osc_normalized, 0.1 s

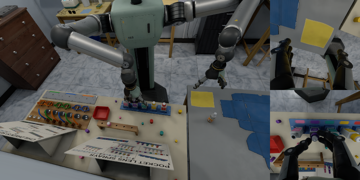R 474 -61 858, 0 0 -100, 11 99 0, 18, tips 0 -19 145, 23 14 147, 0 17 147, -23 81 144. L 419 393 890, -1 0 -100, 4 -100 0, 126, tips 0 76 145, 23 -74 147, 0 -74 147, -23 -74 147. Base. Camera 916 24 1557, -60 -9 -79, 1 99 -12

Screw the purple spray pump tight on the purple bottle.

[-0.004, 0.008, 0.000, 0.002, -0.007, 0.361, 0.53, 0.000, 0.000, 0.000, 0.000, 0.000, 0.000, 0.000, 0.000, 0.000, 0.000, 0.022, -0.017, 0.000, 0.000, 0.000, 0.000, 0.000, 0.000, -1.00, 0.000, 0.000, 0.000, 0.000, 0.000, 0.000, 0.000, 0.000, 0.000, 0.000, 0.000, 0.000, 0.000, 0.000, 0.000]
